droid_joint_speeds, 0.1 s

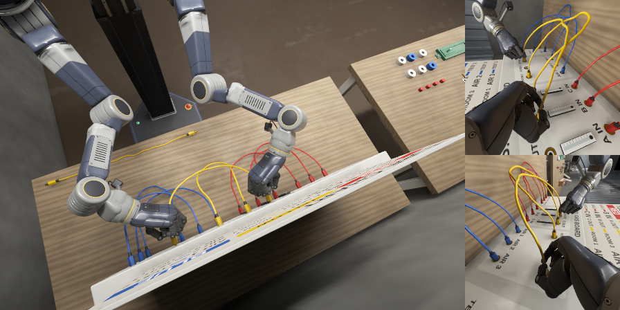R joints -18 61 31 59 18 -76 -115, 731 -65 219, 76 1 -65, -1 100 0, 0, tips 19 37 104, 19 56 107, 6 44 66, -10 42 59, -21 41 53. L joints -2 64 37 55 20 -87 -128, 728 223 218, 76 1 -65, -1 100 0, 0, tips 18 -37 105, 19 -56 107, 7 -44 65, -10 -42 58, -21 -41 53. Torso joints 574. Base. Camera 742 43 868, -24 20 -95, 39 92 9

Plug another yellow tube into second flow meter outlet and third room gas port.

[0.12, 0.15, -0.01, -0.39, 0.01, 0.17, -0.10, 1.00, 0.000, 0.014, -0.001, 0.002, -0.012, -0.003, 0.000, 0.005, -0.009, 0.000, 0.000, 0.000, 0.000, 0.000, 0.000, 0.10, 0.14, -0.03, -0.42, -0.02, 0.22, -0.07, 1.00, 0.000, 0.000, 0.000, 0.000, 0.000, 0.000, 0.000, -0.004, -0.010, 0.001, -0.005, -0.010, 0.000, 0.000, 0.000, 0.001, -0.003, 0.000, 0.00]
